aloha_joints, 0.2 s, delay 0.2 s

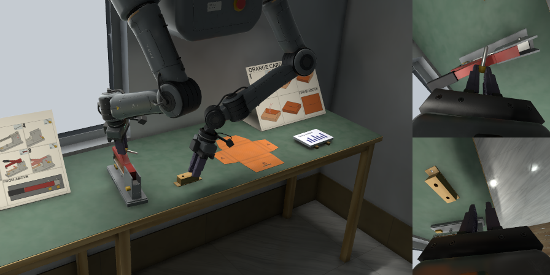R joints -24 26 -73 100 21 -47 -23, 5 13 102, 7 32 -94, -97 24 1, 22. L joints -42 -7 11 118 -40 -62 66, 197 185 160, 17 -24 -96, -62 73 -29, 14. Torso joints 648. Base. Camera -1145 941 970, 68 -58 -45, -63 -77 4
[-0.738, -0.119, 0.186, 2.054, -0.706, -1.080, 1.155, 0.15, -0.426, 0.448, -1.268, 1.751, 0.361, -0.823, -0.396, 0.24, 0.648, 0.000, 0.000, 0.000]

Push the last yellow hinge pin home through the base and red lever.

[-0.722, -0.179, 0.564, 1.893, -0.992, -0.752, 1.548, 0.00, -0.385, 0.176, -0.840, 1.606, -0.417, -0.979, -0.076, 0.24, 0.648, 0.000, 0.000, 0.000]
